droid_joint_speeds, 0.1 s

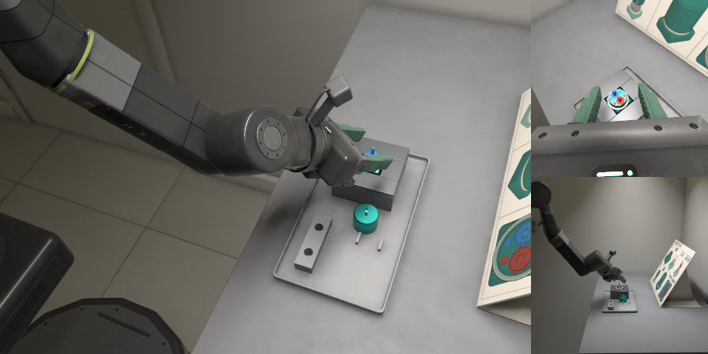R joints 63 46 96 -64 -25 -135, 412 -561 97, 66 -45 -60, -58 -82 -2, 52. Torso joints 454. Camera -68 -671 671, 53 32 -79, 40 -91 -10

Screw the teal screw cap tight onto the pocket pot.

[-0.18, -0.13, -0.03, 0.20, 0.60, 0.48, 0.53, 0.000]
